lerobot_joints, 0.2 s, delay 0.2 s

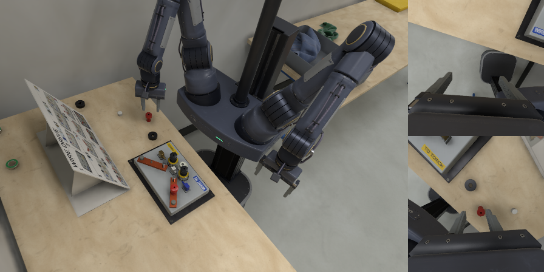R joints -36 16 -42 137 -16 30 -32, 290 -225 965, 0 2 -100, 66 -75 -1, 46. L joints -10 -5 -35 138 -32 42 -2, 240 330 995, 0 0 -100, 0 -100 0, 110. Torso joints 584. Base. Camera 834 376 1791, -55 -33 -77, -65 75 15
{"right_j1.pos": -36.3, "right_j2.pos": 16.5, "right_j3.pos": -42.2, "right_j4.pos": 137.4, "right_j5.pos": -16.4, "right_j6.pos": 29.8, "right_j7.pos": -31.5, "right_grip.pos": 42, "left_j1.pos": -10.0, "left_j2.pos": -4.9, "left_j3.pos": -35.5, "left_j4.pos": 137.7, "left_j5.pos": -32.2, "left_j6.pos": 42.1, "left_j7.pos": -2.2, "left_grip.pos": 100, "t1.pos": 584.2, "forward.pos": 0.0, "left.pos": 0.0, "turn_left.pos": 0.0}

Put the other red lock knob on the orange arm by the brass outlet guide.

{"right_j1.pos": -23.0, "right_j2.pos": 22.0, "right_j3.pos": -39.7, "right_j4.pos": 140.6, "right_j5.pos": -17.5, "right_j6.pos": 18.3, "right_j7.pos": -44.8, "right_grip.pos": 42, "left_j1.pos": -10.0, "left_j2.pos": -5.0, "left_j3.pos": -35.4, "left_j4.pos": 137.7, "left_j5.pos": -32.3, "left_j6.pos": 42.1, "left_j7.pos": -2.0, "left_grip.pos": 100, "t1.pos": 584.3, "forward.pos": 0.0, "left.pos": 0.0, "turn_left.pos": 0.0}
